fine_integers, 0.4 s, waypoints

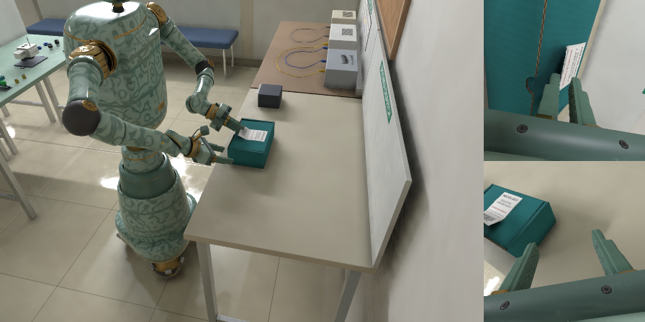R 489 -244 158, 68 52 -52, 61 -79 0, 68. L 488 9 103, 89 -3 -46, 46 -1 89, 13. Base. Camera 772 -1173 919, -18 75 -63, 98 22 -2
48910,-24430,15789,-23643,-8046,-13258,6784,48755,877,10250,15739,15209,9216,1304,0,0,0

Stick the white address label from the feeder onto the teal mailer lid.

48891,-24408,15806,-23643,-8049,-13261,6784,48093,930,11192,15754,15221,9201,2207,-23,-3,5
